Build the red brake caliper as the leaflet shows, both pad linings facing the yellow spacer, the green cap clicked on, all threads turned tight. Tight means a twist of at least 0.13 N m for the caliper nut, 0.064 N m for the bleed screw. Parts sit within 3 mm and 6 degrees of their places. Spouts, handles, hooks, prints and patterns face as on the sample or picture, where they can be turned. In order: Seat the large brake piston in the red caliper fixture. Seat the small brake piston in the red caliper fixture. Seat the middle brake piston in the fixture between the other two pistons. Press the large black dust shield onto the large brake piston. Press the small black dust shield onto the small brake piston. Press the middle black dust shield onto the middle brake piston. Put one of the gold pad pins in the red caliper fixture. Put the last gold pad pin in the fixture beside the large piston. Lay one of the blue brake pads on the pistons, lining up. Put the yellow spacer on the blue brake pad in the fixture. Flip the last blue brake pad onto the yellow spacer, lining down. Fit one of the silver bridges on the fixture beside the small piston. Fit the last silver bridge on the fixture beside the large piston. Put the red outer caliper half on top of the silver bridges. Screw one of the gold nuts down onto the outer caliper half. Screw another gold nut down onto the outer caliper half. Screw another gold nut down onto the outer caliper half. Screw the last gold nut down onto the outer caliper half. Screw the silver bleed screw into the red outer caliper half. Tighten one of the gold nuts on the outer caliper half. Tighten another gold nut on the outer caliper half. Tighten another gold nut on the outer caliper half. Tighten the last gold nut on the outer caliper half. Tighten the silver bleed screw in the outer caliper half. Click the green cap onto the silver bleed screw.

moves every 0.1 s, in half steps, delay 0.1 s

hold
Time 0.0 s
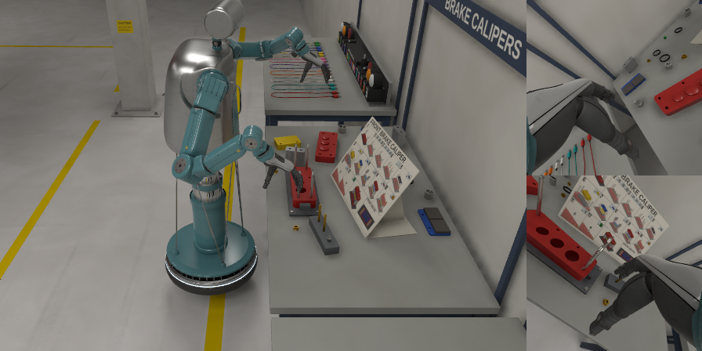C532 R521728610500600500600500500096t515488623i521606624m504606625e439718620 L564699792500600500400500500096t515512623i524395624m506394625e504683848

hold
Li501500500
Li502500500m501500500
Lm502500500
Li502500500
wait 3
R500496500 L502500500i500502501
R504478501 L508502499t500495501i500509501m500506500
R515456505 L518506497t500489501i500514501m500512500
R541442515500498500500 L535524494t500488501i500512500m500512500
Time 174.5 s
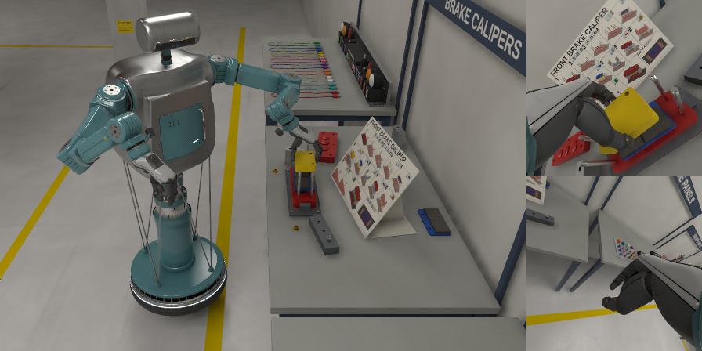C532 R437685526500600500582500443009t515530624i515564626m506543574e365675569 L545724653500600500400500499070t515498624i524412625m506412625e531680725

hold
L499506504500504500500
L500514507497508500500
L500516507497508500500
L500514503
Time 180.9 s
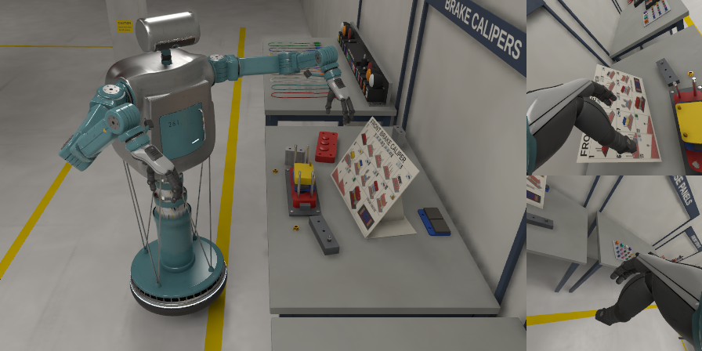C532 R437678526500600500582500443066t515506624i524588626m506588625e367672569 L574684665500600500442500582086t515504624i524403625m506403625e531663745

L500500500
L500500500
hold
B501500501
B502497506
B504493513
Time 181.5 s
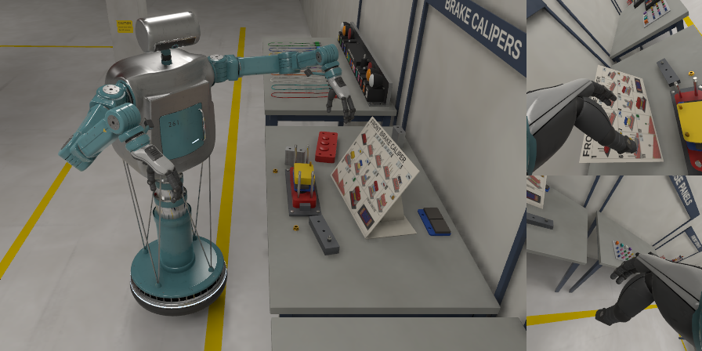C532 R437678526500600500583500444066t515506624i524588626m506588625e368672568 L574684665500600500442500582086t515504624i524403625m506403625e531663745

B507488520
B509484526
B512481532
B514478539
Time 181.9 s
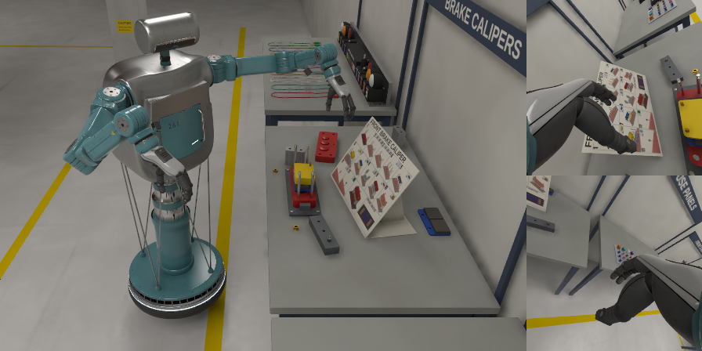C532 R447678522500600500586500449066t515506624i524588626m506588625e377672558 L574684671500600500437500577086t515504624i524403625m506403625e525663747

B516475545
B518471550
B520468555
B522466560
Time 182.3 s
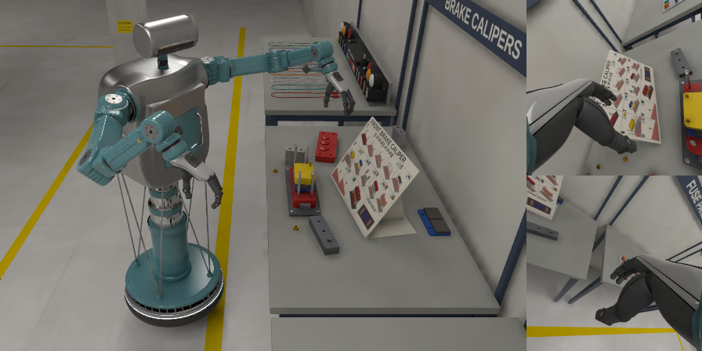C532 R470678517500600500593500462066t515506624i524588626m506588625e396672541 L574684682500600500426500568086t515504624i524403625m506403625e513663751

B524464565
B526461569
B527459572
B529458575
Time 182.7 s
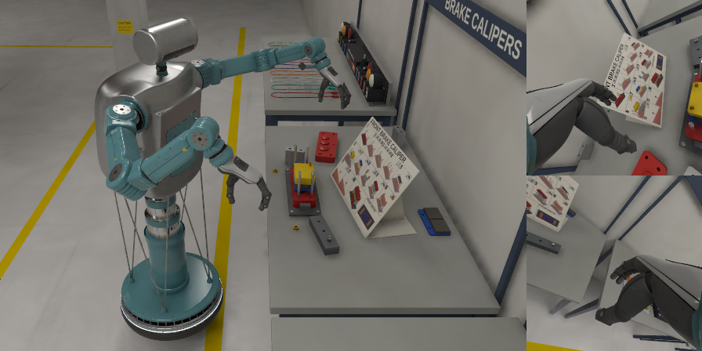C532 R502678514500600500598500482066t515506624i524588626m506588625e425672523 L571684697500600500414500551086t515504624i524403625m506403625e497663753

B530456578
B530455580
B531454582
B532454583
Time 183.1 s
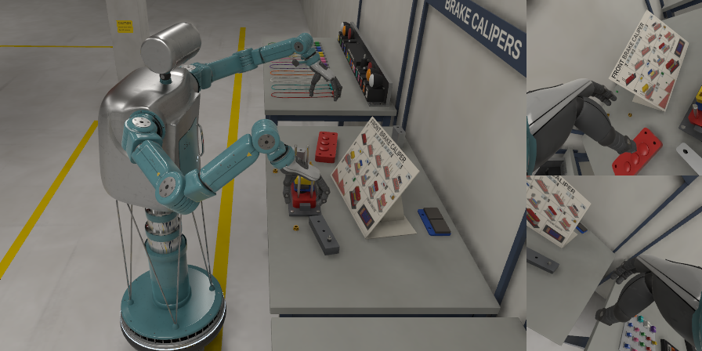C532 R540678520500600500600500506066t515506624i524588626m506588625e464672510 L563684714500600501404500529086t515504624i524403625m506403625e477663750

B532454583
B531454583
B531454583
B531454581
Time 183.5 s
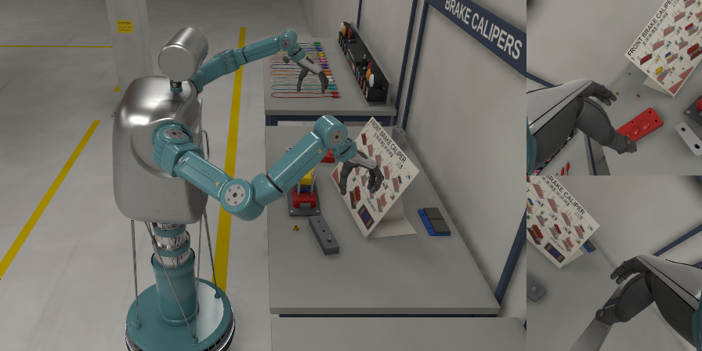C532 R578678537499600500595500531066t515506624i524588626m506588625e507672508 L550684730500600501400500504086t515504624i524403625m506403625e458663743

B530455579
B529457577
B529458575
B527460572
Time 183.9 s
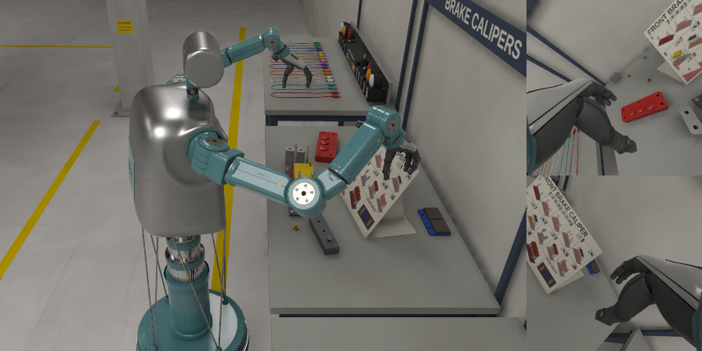C532 R608678560499600500585500553066t515506624i524588626m506588625e546672515 L535684741500600501402500480086t515504624i524403625m506403625e443663732

B525462568
B523464564
B522467559
B520469554
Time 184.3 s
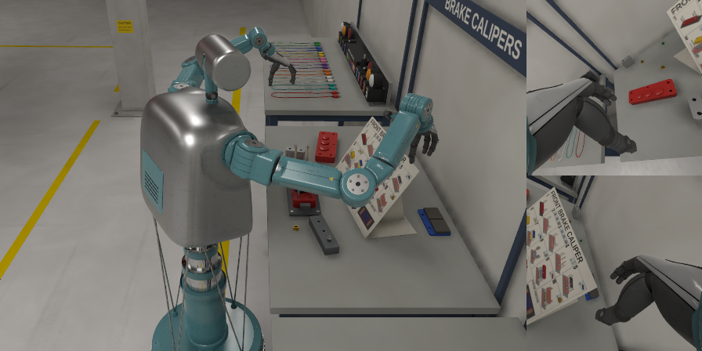C532 R629678585500600500572500569066t515506624i524588626m506588625e576672528 L520684748500600501408500460086t515504624i524403625m506403625e432663720

B518472548
B515475543
B513479537
B511483531
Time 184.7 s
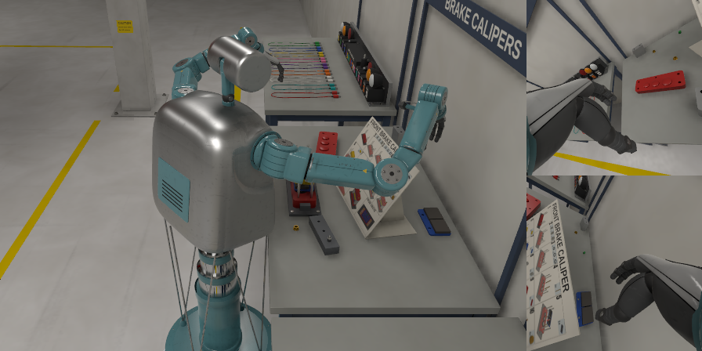C532 R641678605500600500561500579066t515506624i524588626m506588625e595672540 L509684750500600500415500447086t515504624i524403625m506403625e427663711

B509486525
B506489518
B504493511
hold
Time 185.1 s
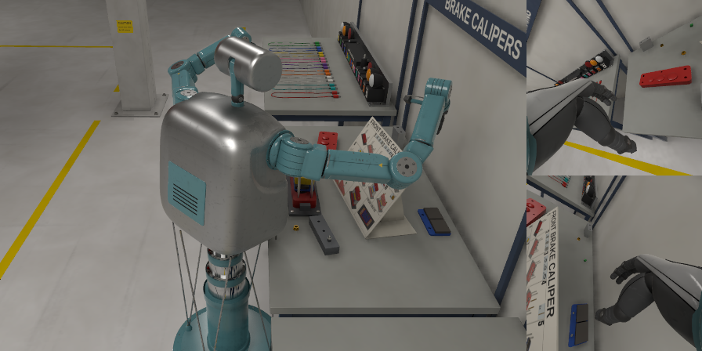C532 R645678616500600500556500583066t515506624i524588626m506588625e603672546 L504684751500600500419500441086t515504624i524403625m506403625e425663707

hold
hold
hold
hold
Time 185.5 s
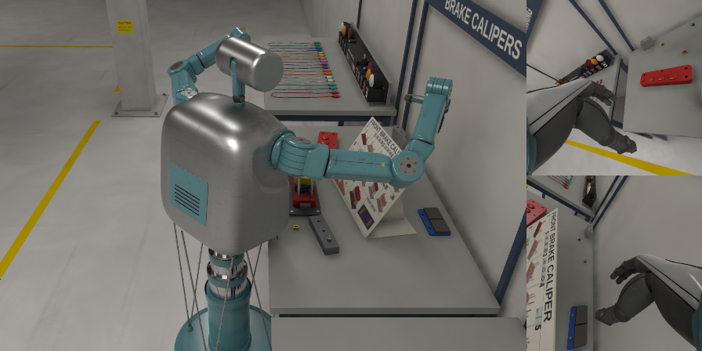C532 R645678616500600500555500583066t515506624i524588626m506588625e603672546 L504684751500600500419500441086t515504624i524403625m506403625e425663707

hold
hold
R510518490
R523538479
R535560466
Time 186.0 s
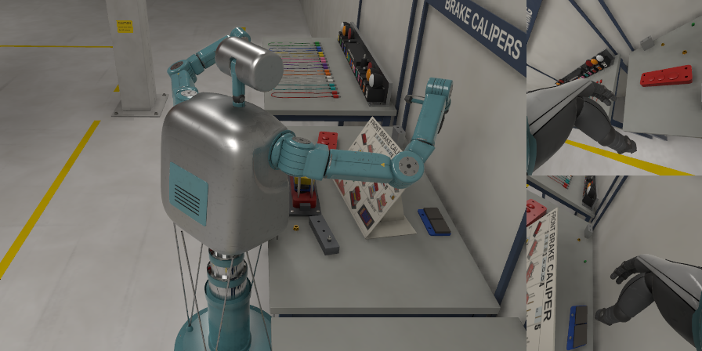C532 R646681615500600500555500583066t515506624i524588626m506588625e603674544 L504684751500600500419500441086t515504624i524403625m506403625e425663707

R542574459
R545580456502504501500
R546580457504510501500
R542582459512528501500
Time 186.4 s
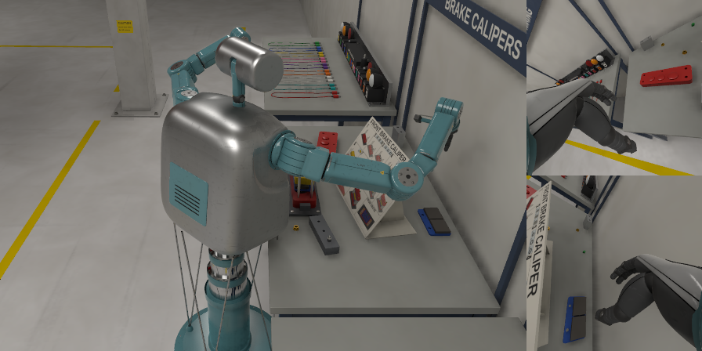C532 R655696607499600501557500582066t515506624i524588626m506588625e601679536 L504684751500600500419500441086t515504624i524403625m506403625e425663707

R536586462520548503500
R529594467528560506500
R522600474530564510500
R511604486529564514500
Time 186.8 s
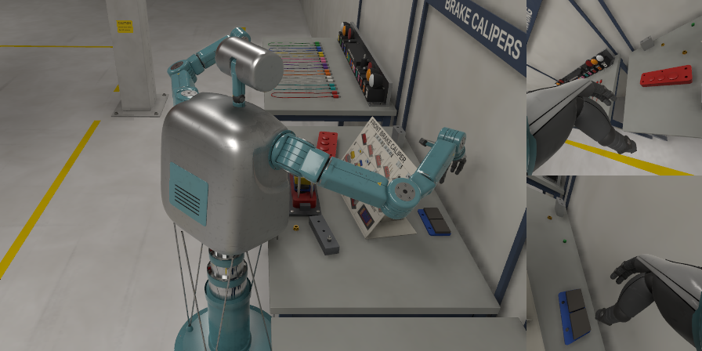C532 R662715600499599517582491557066t515506624i524588626m506588625e595687524 L504684751500600500419500441086t515504624i524403625m506403625e425663707

R504606495528562516500
R497602500527558517500e479542495
R494592501523550519500
R494574501517534515500
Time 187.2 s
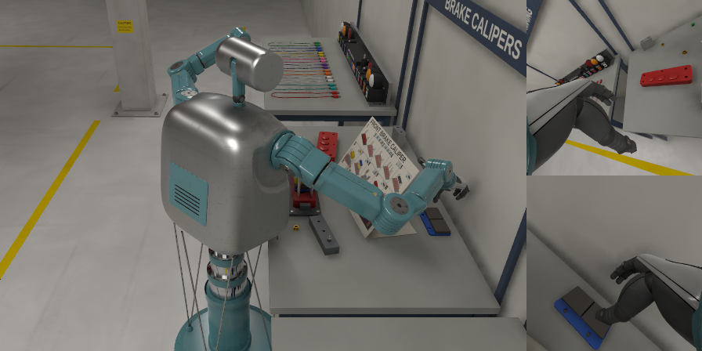C532 R663736599499593536599495516066t515506624i524588626m506588625e591696523 L504684751500600500419500441086t515504624i524403625m506403625e425663707

R495558504508520509500
R498532503
hold
hold
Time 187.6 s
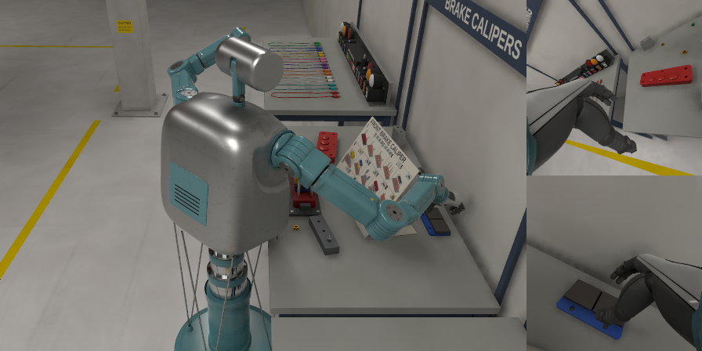C532 R662746600498591542600500503066t515506624i524588626m506588625e589700524 L504684751499600500419500441086t515504624i524403625m506403625e425663707

hold
R501512508
R504526515
R503532517
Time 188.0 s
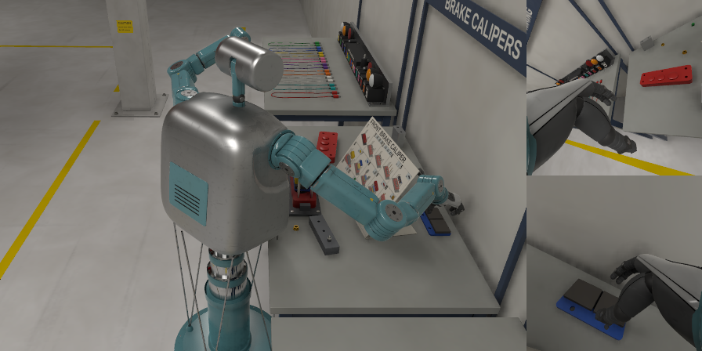C532 R662748602498591542600500503066t515506624i524588626m506588625e589702526 L504684751499600500419500441086t515504624i524403625m506403625e425663707

R501528516501500498500
R501526513
R499528512
R500526510
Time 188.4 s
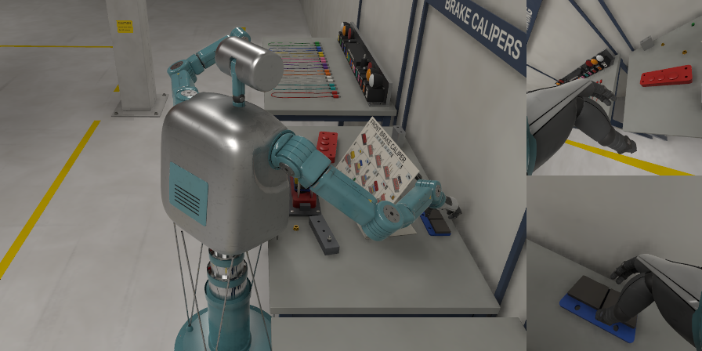C532 R663754604499591542600500503066t515506624i524588626m506588625e588705530 L504684751499600500419500441086t515504624i524403625m506403625e425663707

R500524510
R499514504
hold
R500500500
